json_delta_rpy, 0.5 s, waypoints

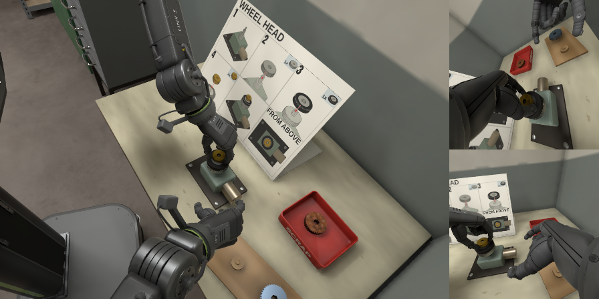R 465 -170 943, 9 70 -71, 99 -13 0, 45, tips 12 -1 105, 13 79 105, 5 36 62, -9 34 55, -18 33 50. L 496 -41 911, 0 0 -100, -79 62 0, 13, tips 17 -23 104, 13 -59 105, 5 -37 53, -8 -34 48, -18 -34 43. Base. Camera 374 -377 1458, 21 53 -82, 96 -25 9

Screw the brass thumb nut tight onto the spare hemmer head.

{"right": {"position": {"x": 0.0, "y": 0.2, "z": -0.1}, "index": {"index_x": -0.5, "index_y": 0.1, "index_z": -0.1}, "middle": {"middle_x": 0.0, "middle_y": 0.0, "middle_z": 0.1}, "ring": {"ring_x": 0.0, "ring_y": -0.2, "ring_z": -0.7}, "little": {"little_x": 0.2, "little_y": 0.0, "little_z": 0.1}}, "left": {"position": {"x": 0.9, "y": 1.2, "z": 0.6}, "rotation": {"roll": 0.1, "pitch": 0.0, "yaw": 0.0}, "grip": 0.26, "thumb": {"thumb_x": -0.3, "thumb_y": 6.0, "thumb_z": 0.2}, "index": {"index_x": -0.3, "index_y": -4.5, "index_z": 0.2}, "middle": {"middle_x": 0.0, "middle_y": 0.5, "middle_z": 0.6}, "ring": {"ring_x": -0.1, "ring_y": 0.3, "ring_z": 0.4}, "little": {"little_x": 0.0, "little_y": 0.0, "little_z": 1.0}}, "base": {"forward": 0.0, "left": -0.1, "turn_left": 0.0}}
